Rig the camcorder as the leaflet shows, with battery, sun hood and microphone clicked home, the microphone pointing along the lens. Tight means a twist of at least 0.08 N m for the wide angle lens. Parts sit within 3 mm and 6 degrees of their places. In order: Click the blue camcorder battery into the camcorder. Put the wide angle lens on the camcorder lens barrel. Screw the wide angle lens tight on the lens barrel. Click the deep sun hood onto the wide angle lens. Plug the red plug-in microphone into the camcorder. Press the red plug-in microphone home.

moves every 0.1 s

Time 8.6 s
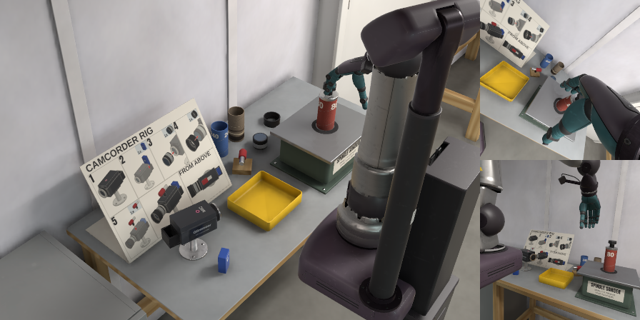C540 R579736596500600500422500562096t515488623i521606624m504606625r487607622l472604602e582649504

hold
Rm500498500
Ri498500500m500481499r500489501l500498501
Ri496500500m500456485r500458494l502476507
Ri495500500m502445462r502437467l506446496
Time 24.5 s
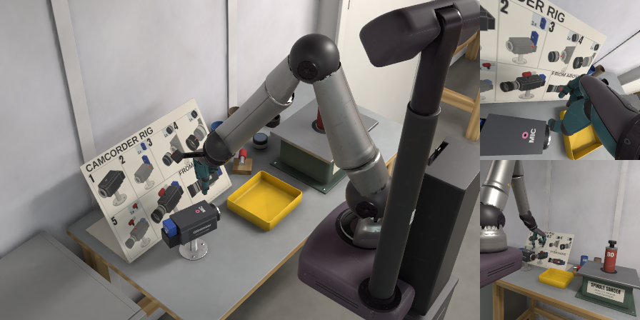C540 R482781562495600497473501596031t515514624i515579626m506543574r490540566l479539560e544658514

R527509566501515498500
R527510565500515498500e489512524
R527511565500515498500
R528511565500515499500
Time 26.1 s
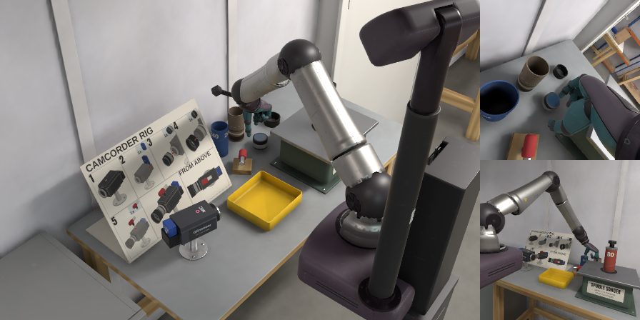C540 R519799647500600499540501592031t515514624i515579626m506543574r490540566l479539560e542687561

R528517541501511500500e505533526
R519511525501507500500
R511505512
hold
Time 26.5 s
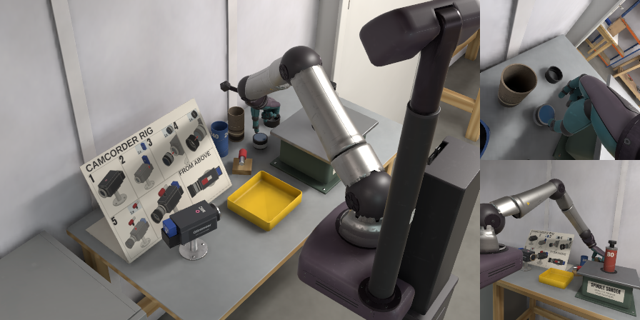C540 R525803656500600500547500588031t515514624i515579626m506543574r490540566l479539560e544695568

hold
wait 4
R500499498
hold
hold
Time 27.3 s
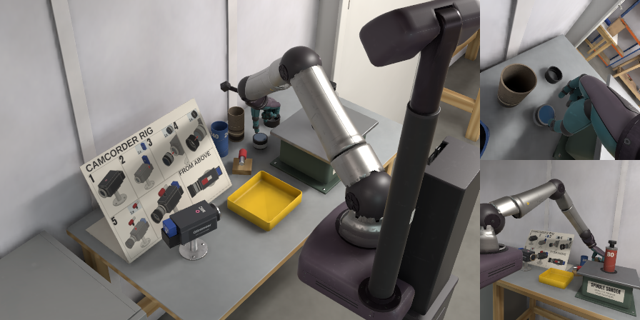C540 R525803656500600500547500588031t515514624i515579626m506543574r490540566l479539560e544695568

hold
Ri500501500
Rt500497500i500505500m500500504
Rt500489501i503513501m499505523
Rt500480500i505521500m498529544
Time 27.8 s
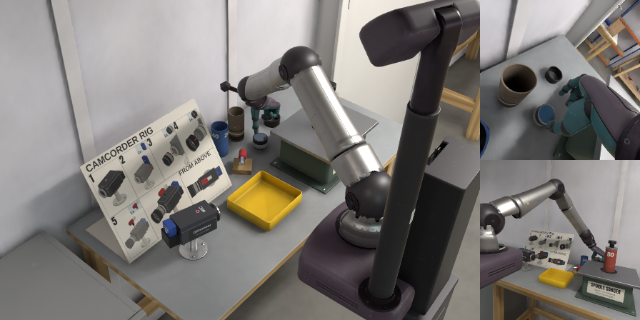C540 R525803656500600500547500588044t515507625i517589627m506545590r490540566l479539560e543695567

Rt500478499i506519499m498552543
Rt500484498i506513498m501554525
Rm503535506
Rm502516499
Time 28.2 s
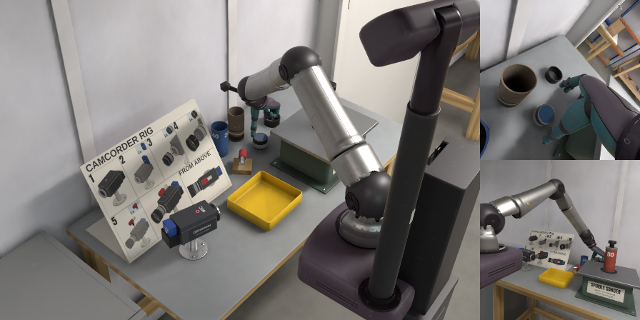C540 R525803656500600500547500588096t515488623i524605624m506603626r490540566l479539560e543695568

Rm501506500
R500501499t500505501i500492501m500494500
R498510497t500516501i500484501m500488500
R497521495t500516501i500486501m500489500
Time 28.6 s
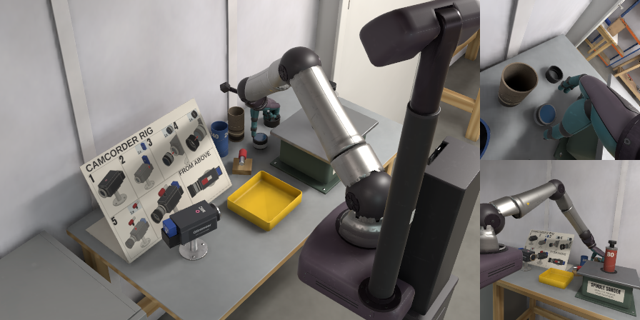C540 R525805655500600500547500588081t515498624i524593625m506597625r490540566l479539560e543696568

R497530494t500507500i500495500m500490500
R498532496500501500500t500503500i500497500m500495500
R499528497t500503500i500499500m500501500
R500522498t500505500i500499500m500501500r500500499l500500499
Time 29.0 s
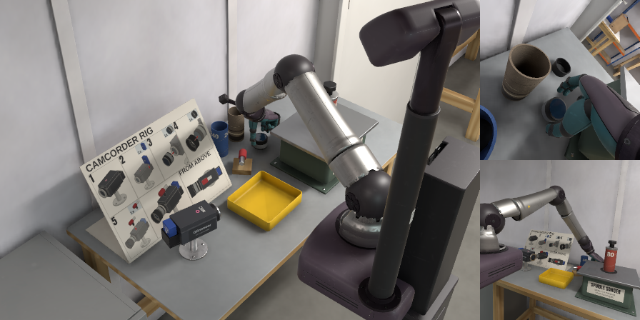C540 R524815654500600500548500588071t515505624i524589625m506592625r490540566l479539560e540702569

R500513499t500501500m500499500r500500501l501500500
Ri500499500m500496500r500500501l500500501
Rm500497500l500500501
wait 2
R501499499t500505500i500495500m500495500
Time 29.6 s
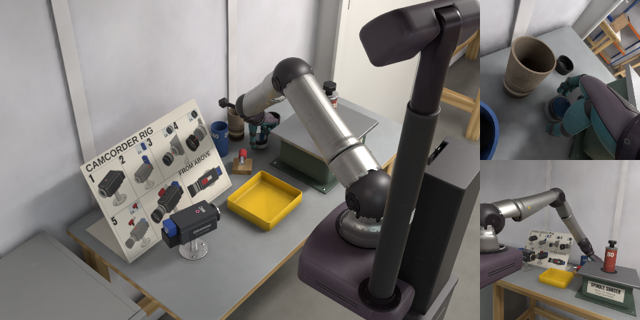C540 R524818654500600500548500588068t515505624i524589625m506589625r490540567l479539560e540705570

hold
Rt500505500i500495500m500495500
Rt500504500i500495500m500495500
Rt500504500i500495500m500495500
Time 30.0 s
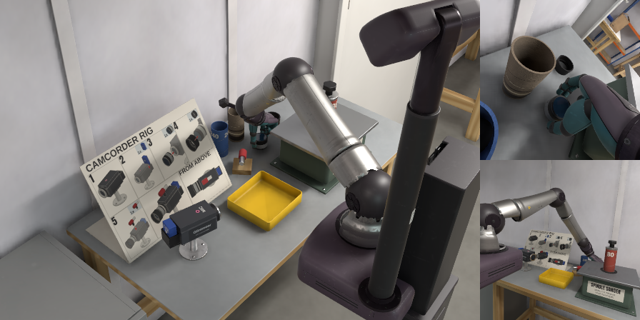C540 R524818654500600500548500588056t515511624i524582625m506583625r490540567l479539560e540705570

Rt500504500i500495500m500495500
Rt500504500i500495500m500495500
Rt500504500i500495500m500495500
Rt500504500i500495500m500495500
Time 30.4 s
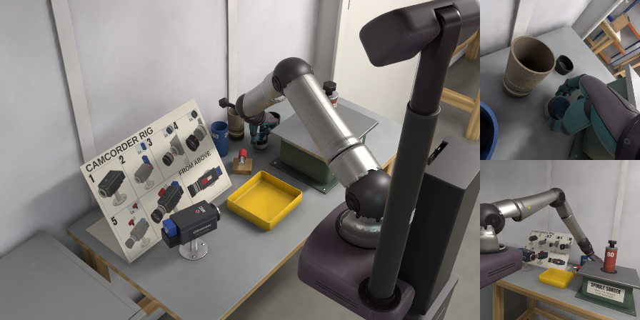C540 R524817654500600500548500588046t515515624i524576625m506577626r490540567l479539560e540705570

Rt500499500i500495500m500500499
Rt500513498i499494499m500494498r500500498l500500499
Rt502528494i499489497m500488496r500500497l501500497
Rt503539489i498484496m499483495r500500497
Rt503537489i498483496m499483495r500500497l501500497
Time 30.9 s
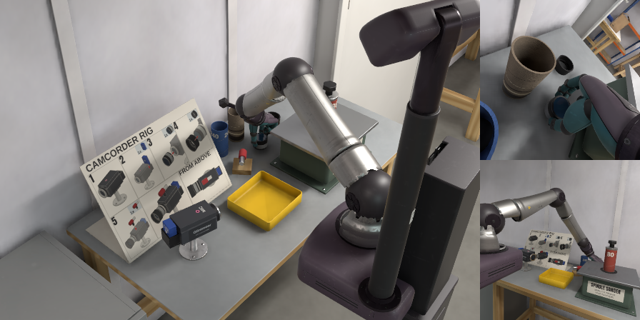C540 R524818654500600500548500588042t515518624i524574625m506576625r490540564l479539558e540705570

R500491499t503537488i498481495m500480494r500500497l501500497
R499477498499500501500r500500497e503485495
R494462492497501504500t503533490i498483496m500482495r500500497l500500498e510472492
R486452482493502507500t502526493i498486497m499485496r500500497l500500498
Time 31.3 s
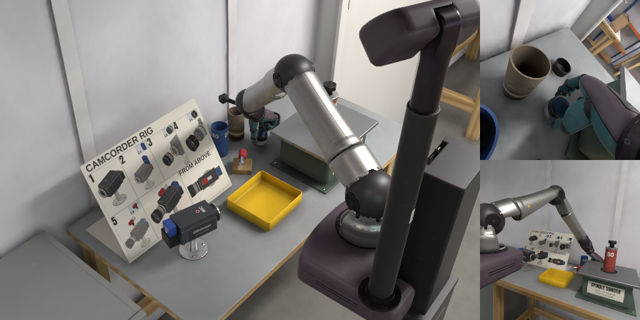C540 R523812654499600499548502588041t516518624i524574625m506576625r491540560l479539555e541700569

R479450471489502511500t502529492i498485497m499483495l500500498
R475452463487503514500t502533490i498483496m500482494r500501498l500501498
R476458457485503516500t503537488i498481495m500480493
R477465452484504517500r499501499e545471497
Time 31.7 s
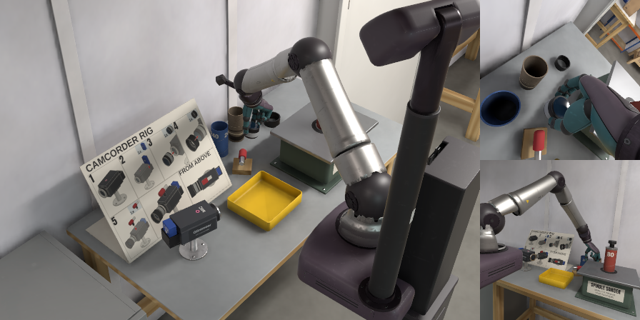C540 R515797643485598486550520585041t516518624i524573625m506575625r491541558l479540552e550687565

R480474449483504518500r499501499l500501499e550478502
R485483447483504518500e553486506
R489492447483503518500e552492507
R493500446483503518500r500501499l500501499e553500510
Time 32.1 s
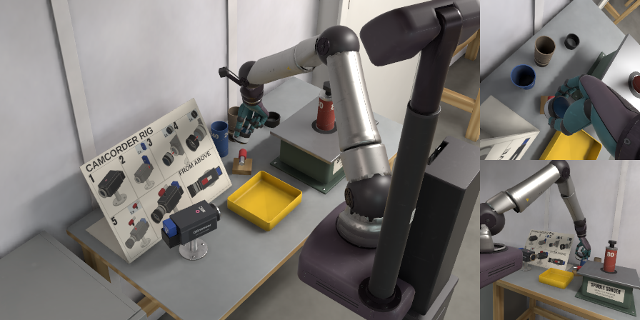C540 R509790625465589470547544576041t516518624i524573625m506575625r490541557l478541551e566680566

R495505447483503519500e555507512
R497508447483503519500e558515515
R498510447483503519500e560522516
R499510447484503519500e559528516
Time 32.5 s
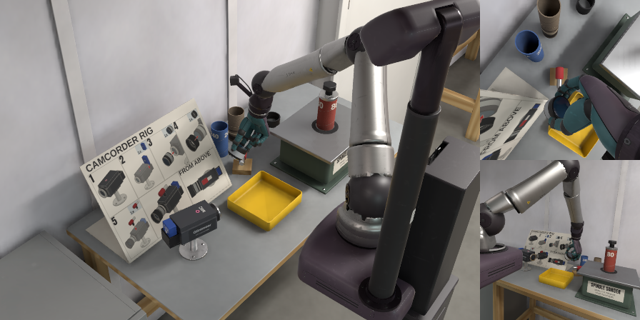C540 R506792607447573457538566565041t516518624i524573625m506575625r490542556l478542551e584683570

R499510447484504519500e558533514
R499510448484504519500e557538512
R499510448484503519500e553542510
R500509448484503519500e553548508
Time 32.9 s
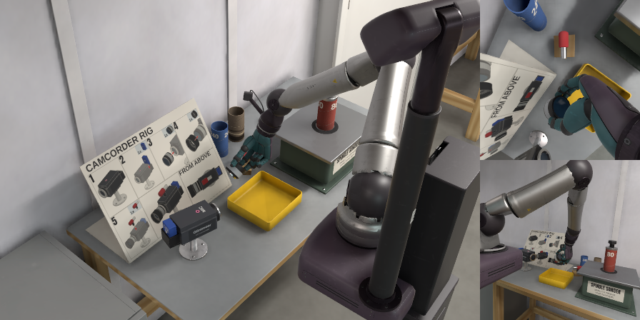C540 R505795590431551448524583550041t516518624i524573625m506575625r490542556l478542551e602694574

R500509448484503519500e552554506
R499508448484503519500
R499508449484503519500
R499509449484503518500
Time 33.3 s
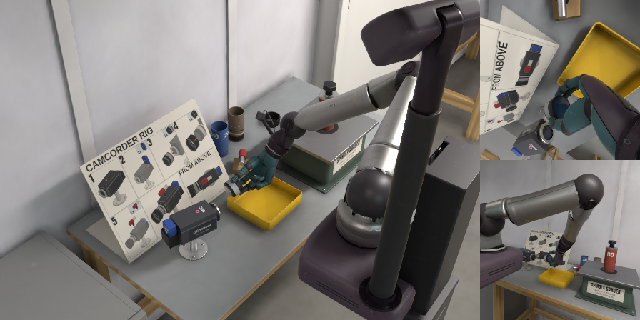C540 R504797573421525444506594533041t516518624i524573625m506575625r490542556l478542551e619712575

R496508452485502517500
R492507456488502514500
R490505466492501510500
R493503479495501506500
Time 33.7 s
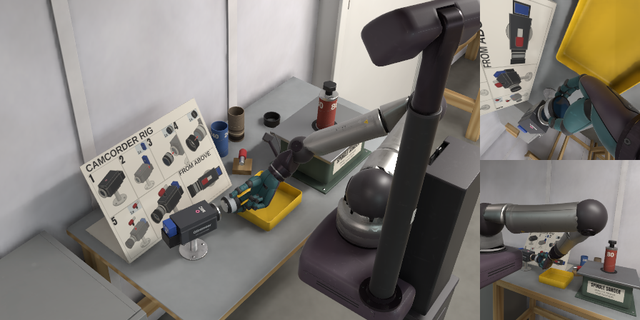C540 R502799559417503444490598519041t516518624i524573625m506575625r490542556l478542551e627730574

hold
hold
hold
hold
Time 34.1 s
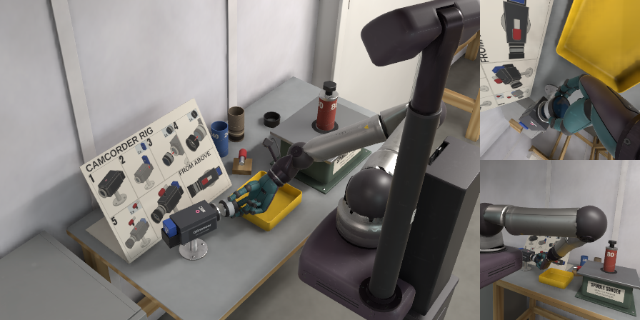C540 R501799556417500444488598517041t516518624i524573625m506575625r490542556l478542551e628733574

R493499497501498499500e490494506
R488498495501497499500e484493509
R486498494e482493510
R490499494500498500500e487496507
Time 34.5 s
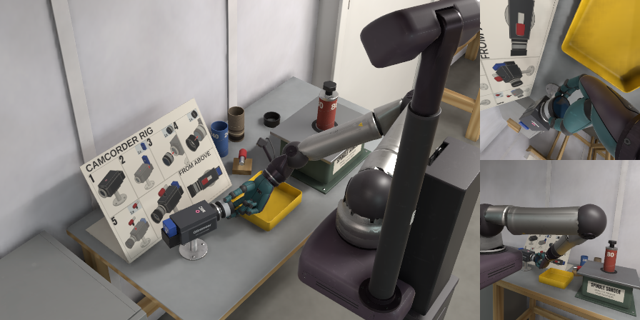C540 R498799555419501442489598517041t516518624i524573625m506575625r490542556l478542551e624731576

R495500495e492499504
R497502495e494500503
R497501496e497501502
R496501495499500499500t502537488m500481494r500501500
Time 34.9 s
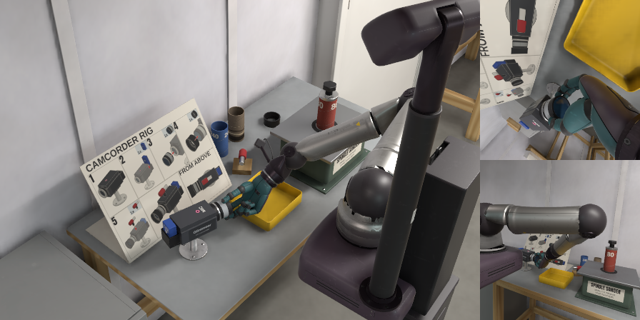C540 R497799554419500441488598517041t516517624i524573625m506575625r490542556l478542551e622731577

R496501496494500495500e495503503
R496501496488500491500e493506504
R497500496483500488500e490507505
R497500496481499487500e491512505
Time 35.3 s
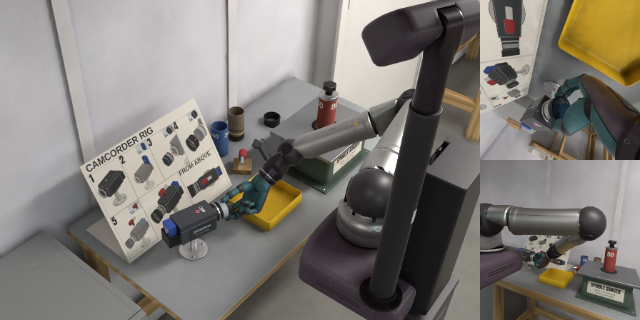C540 R497799554419500442497600504041t515517624i524572625m507574625r490543556l478542551e621732578

R497500496480499486500e491514506
R497500496481499487500e489517505
R498499497486500490500e493513503
R500499498
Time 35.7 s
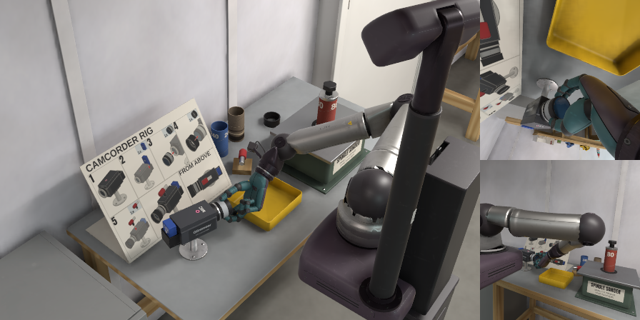C540 R497799554419499441511598484041t514517624i524572625m507575625r490543556l478542551e618737579

R502499500
R504500501t505538488i497483496m499482494
hold
hold
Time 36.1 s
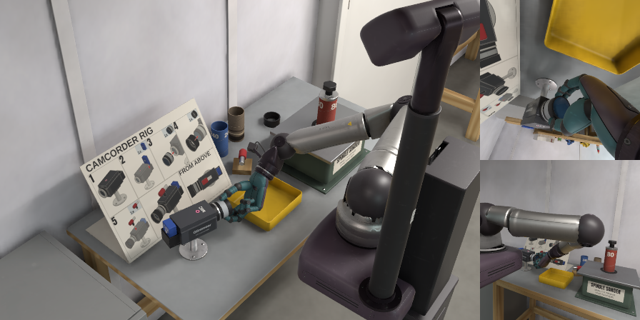C540 R497799554419499441511598483041t516517624i524573625m506574625r490543556l478542551e619738579

hold
Rt501520496i499491498m500491498
Rt499500500i501500500m500499500
Rt500498500i500502500m500502500
Rt500496500i500504500m500504500
Rt500491500i499510500m500510500r500499502l500499501
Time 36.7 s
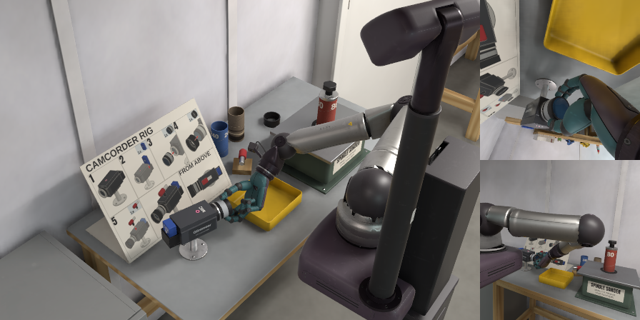C540 R498799555419499441512598483047t516514624i524575625m506577626r490543556l478542551e619738579

Rt499491500i500511500m500510500r500497503l501498505
R501499499t499496500i500507500m500506500r500498506l500499504
Rr500499504l501498504
R507499504t500502500m500499500r500500503l500499504
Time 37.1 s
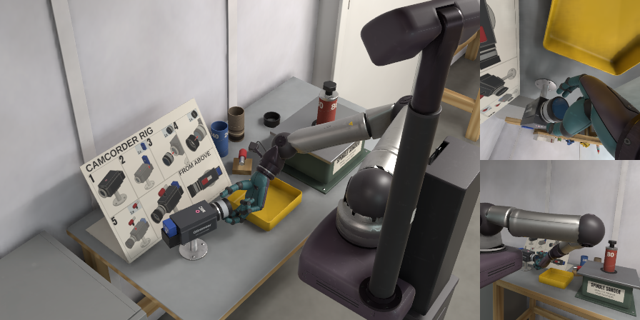C540 R498799555419499441512598483064t515507625i524585626m506586626r490540561l478540555e619738578

R519499512501499500500r500500502l501499504
R526497517505496499500r500500502
R524492515510492497500r500500502
R516489509515488496500r500500502
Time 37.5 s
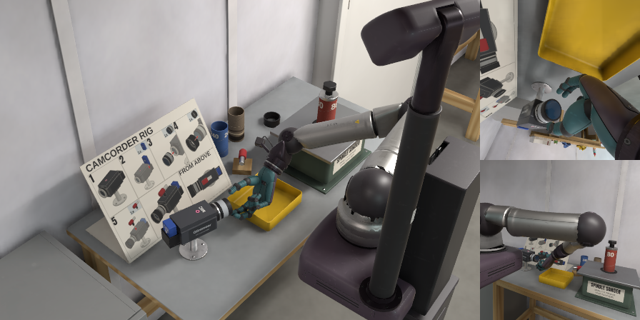C540 R505799559421503439513598488062t515508625i524585626m506585626r490540564l479539559e624736576

R507487503518486495500r500500502
R502487500519485495500e482459505
R499487498519485495500e477459505
R497487497519485495500e477458503
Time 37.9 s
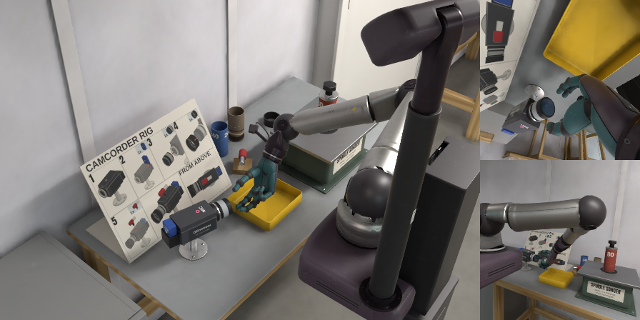C540 R507795560433521429519598511062t515508625i524585626m506585626r490540566l479539559e619723578

R495488497519486495500
R494489497519486495500
R494490497520486495500
R494490497520486495500
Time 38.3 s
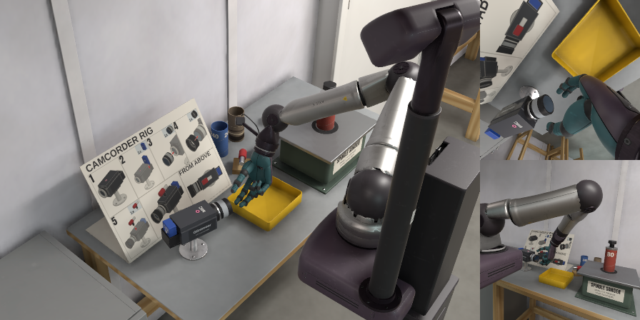C540 R506793559447541426521591535062t515508625i524585626m506585626r490540566l479539559e610710578

R493490498520486495500
R493491498520486495500
R493492497520486495500
R494492497520486496500
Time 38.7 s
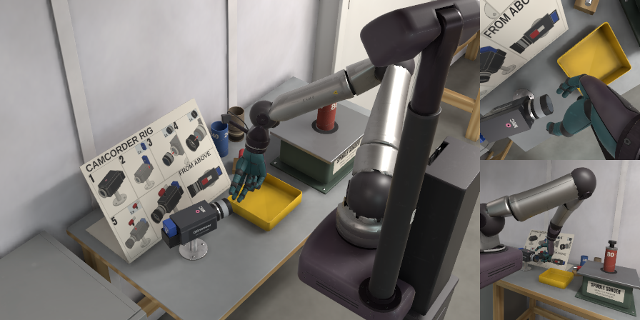C540 R504790559462560430518579558062t515508625i524585626m506585626r490540566l479539559e601699576

R494492497520486497500
R494492498520486497500
R494493498520486498500
R494493498519486498500
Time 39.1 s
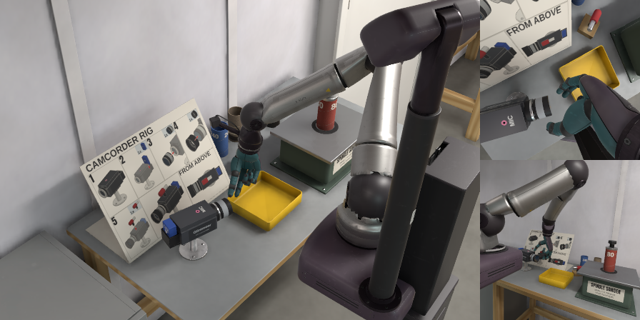C540 R502789559475577441510563577062t515508625i524585626m506585626r490540566l479539559e592689573

R495493497519485498500
R495493497519485499500
R495494495519485499500
R494494495519484499500
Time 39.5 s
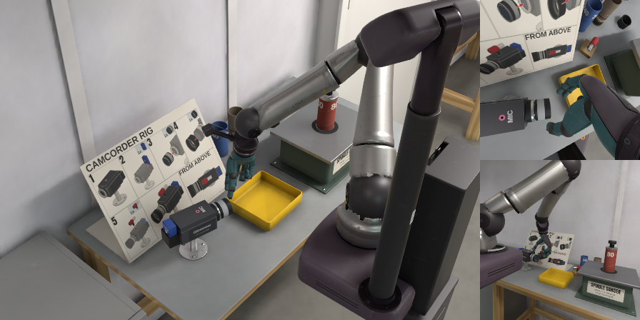C540 R501787559485588455496545589062t515508625i524585626m506585626r490540566l479539559e586681568

R493495493518484499500
R493496493518483500500
R493497492517482500500
R494498491516482500500
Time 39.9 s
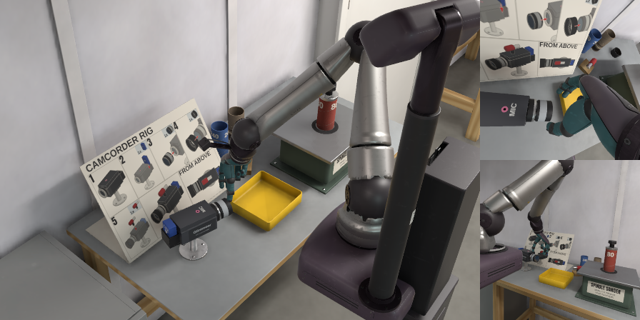C540 R499786557493596473479526594062t515508625i524585626m506585626r490540566l479539559e579676563

R493498491516481500500
R492499491515481500500
R492499493515480499500
R492499493513481499500
